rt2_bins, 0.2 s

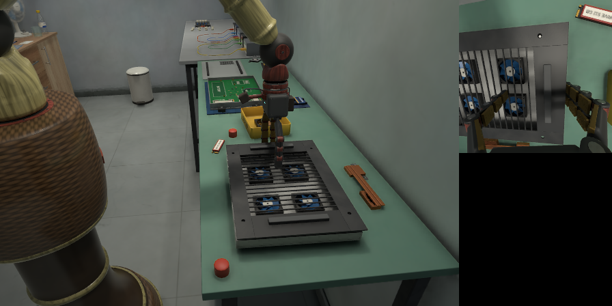R 617 -299 39, -5 -11 -99, 43 89 -12, 120. Camera 164 -875 493, 41 75 -52, 87 -49 -3

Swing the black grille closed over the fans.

0 128 128 124 128 128 128 43
